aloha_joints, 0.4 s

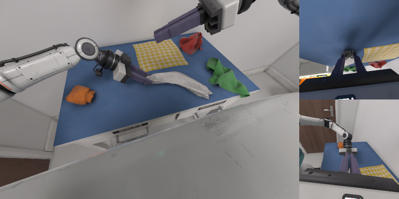R joints 80 80 -60 121 -49 52 -34, 427 -150 983, 31 84 -45, 94 -35 0, 8. L joints 81 21 -88 87 111 -48 -42, 461 -125 777, -8 -74 -66, 99 -11 0, 33. Torso joints 183. Base. Head -19 58. Camera 135 -22 1137, 50 -17 -85, -32 -95 0
[1.409, 0.366, -1.533, 1.524, 1.943, -0.843, -0.730, 0.26, 1.397, 1.390, -1.052, 2.110, -0.863, 0.911, -0.590, 0.06, 0.183, 0.000, 0.000, 0.000, -0.327, 1.014]

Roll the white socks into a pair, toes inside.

[1.409, 0.366, -1.532, 1.524, 1.943, -0.844, -0.730, 0.21, 1.397, 1.389, -1.053, 2.109, -0.863, 0.911, -0.590, 0.07, 0.183, 0.000, 0.000, 0.000, -0.327, 1.014]
